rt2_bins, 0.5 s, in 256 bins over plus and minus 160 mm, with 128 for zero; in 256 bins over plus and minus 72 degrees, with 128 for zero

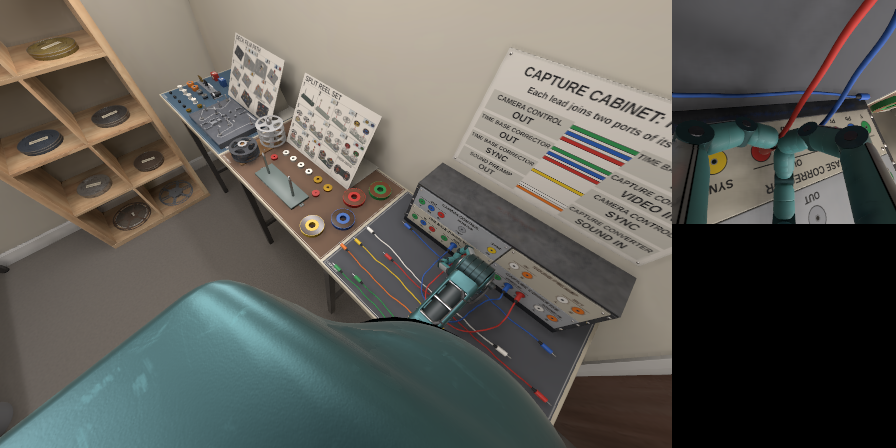R 572 0 915, 61 41 -67, 7 82 56, 2, tips 0 -15 137, 3 2 137, -9 5 135. Base. Camera 80 48 1614, 40 37 -84, 68 -73 0

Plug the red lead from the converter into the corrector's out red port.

0 131 126 130 128 126 127 255 128 128 128 128 128 128 128 128 128 128 128 128
